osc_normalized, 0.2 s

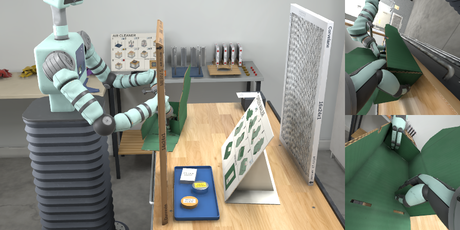R 484 -85 966, 1 0 -100, 56 83 1, 0, tips 17 36 103, 20 46 104, 4 45 103. L 459 122 973, 43 -1 -90, -3 100 -3, 14, tips 12 -27 103, 18 -52 104, 4 -55 104. Base. Camera 481 -1935 1821, 1 92 -39, 100 -1 -2

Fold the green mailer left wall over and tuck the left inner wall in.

[-0.001, -0.002, 0.003, 0.000, 0.000, 0.000, 1.00, 0.000, 0.000, 0.000, 0.000, 0.000, 0.000, 0.000, 0.000, 0.000, 0.001, 0.000, -0.031, 0.000, 0.000, 0.000, 1.00, 0.000, 0.000, 0.000, 0.000, 0.010, -0.001, 0.000, 0.007, 0.001, 0.000, 0.000, 0.000]
